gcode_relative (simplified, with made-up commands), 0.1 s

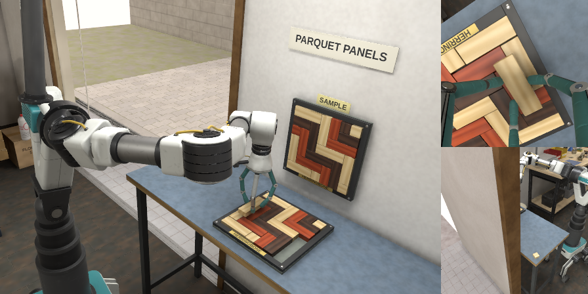R 552 -366 60, 0 1 -100, 77 64 1, 42, tips 0 -27 199, 26 15 200, -22 11 199. Base. Camera -162 -1114 797, 53 71 -46, 81 -58 5

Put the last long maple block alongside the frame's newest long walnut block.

G91 G1 X1.4 Y-28.9 Z0.3 A0.0 B0.0 C0.0 S27.1
